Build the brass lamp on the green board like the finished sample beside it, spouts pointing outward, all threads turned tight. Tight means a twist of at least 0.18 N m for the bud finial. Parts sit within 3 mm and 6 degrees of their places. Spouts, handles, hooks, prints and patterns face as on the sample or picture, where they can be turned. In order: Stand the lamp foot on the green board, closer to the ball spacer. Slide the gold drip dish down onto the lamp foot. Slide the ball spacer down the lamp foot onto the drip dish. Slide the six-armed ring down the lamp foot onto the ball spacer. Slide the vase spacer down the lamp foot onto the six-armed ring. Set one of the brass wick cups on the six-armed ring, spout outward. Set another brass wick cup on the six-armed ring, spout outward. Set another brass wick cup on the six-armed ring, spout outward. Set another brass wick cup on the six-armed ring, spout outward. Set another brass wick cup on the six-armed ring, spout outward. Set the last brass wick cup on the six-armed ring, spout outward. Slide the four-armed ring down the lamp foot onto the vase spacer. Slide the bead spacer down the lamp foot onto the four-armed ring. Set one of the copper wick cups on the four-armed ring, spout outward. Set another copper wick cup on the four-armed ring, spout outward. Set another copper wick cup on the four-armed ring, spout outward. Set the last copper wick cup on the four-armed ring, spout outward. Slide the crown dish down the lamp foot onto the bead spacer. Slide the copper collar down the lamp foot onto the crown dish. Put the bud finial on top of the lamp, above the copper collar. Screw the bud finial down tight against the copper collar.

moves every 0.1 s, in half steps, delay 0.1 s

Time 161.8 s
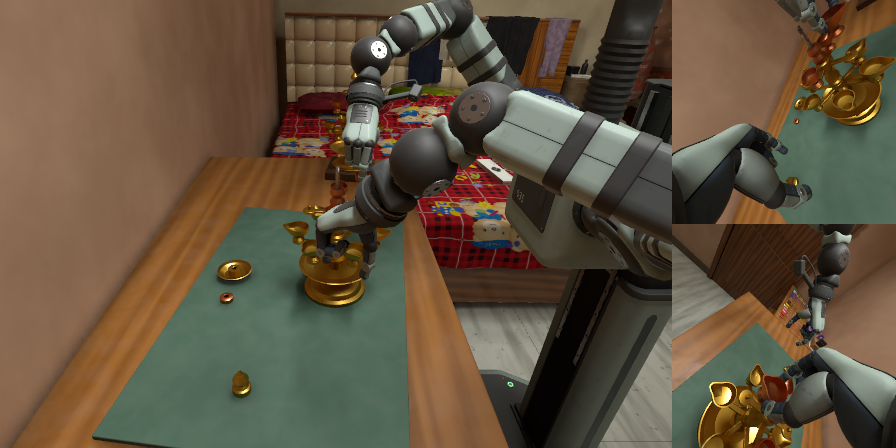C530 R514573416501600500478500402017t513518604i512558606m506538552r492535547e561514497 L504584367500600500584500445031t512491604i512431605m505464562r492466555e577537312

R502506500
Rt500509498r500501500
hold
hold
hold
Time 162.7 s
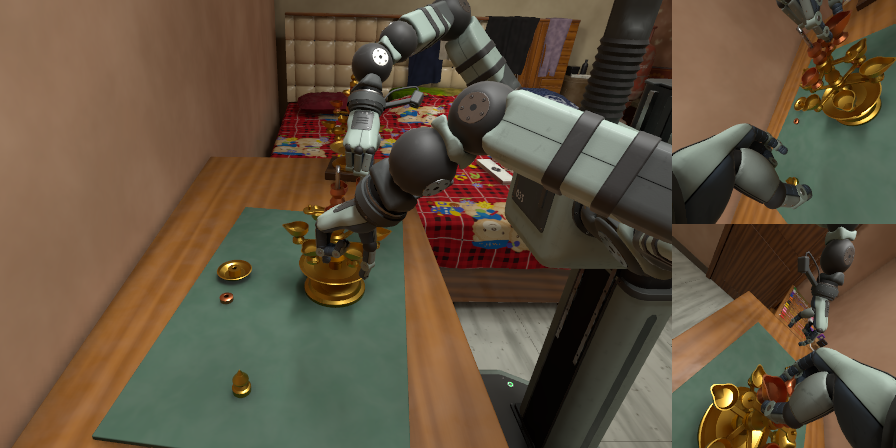C530 R514574416501600500478500402017t513518604i512558606m506538552r492536547e560514497 L504584367500600500584500445031t512491604i512431605m505464562r492466555e577537312

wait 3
R501506504500498500500
R501514504500494500500
R502522502500492500500
R502526502500492500500
R502522502
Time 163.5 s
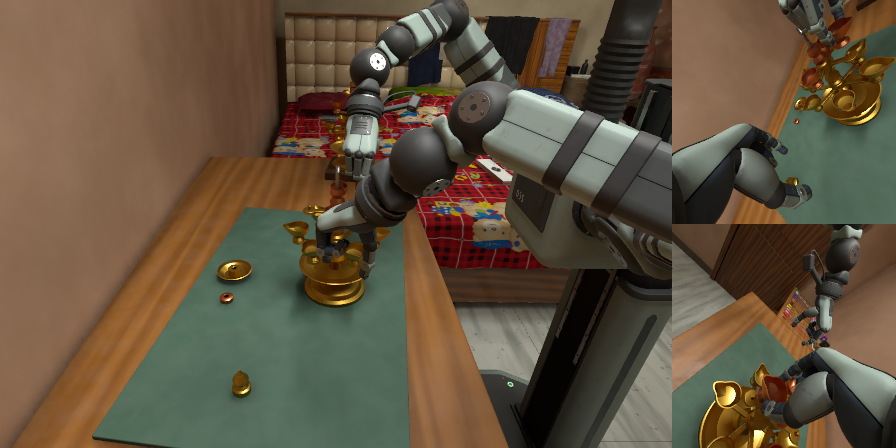C530 R514577416501600500482500402017t512518604i512558606m506538552r492536547e558516497 L504584367500600500584500445031t512491604i512431605m505464562r492466555e577537312

R503516504
R502512502
R502510502
hold
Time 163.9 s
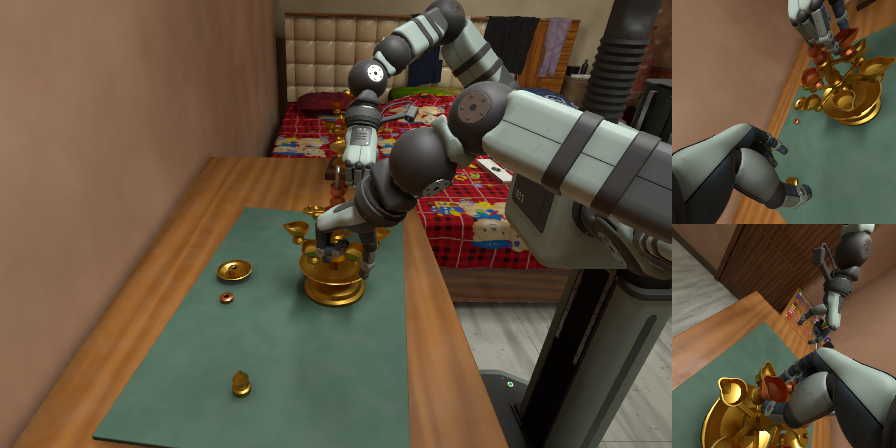C530 R514581416501600500483500401017t513518604i512558606m506538552r492536547e557517497 L504584367500600500584500445031t512491604i512431605m505464562r492466555e577537312

hold
hold
Li501499500m500500501
Lt500504501i502494501m499499510
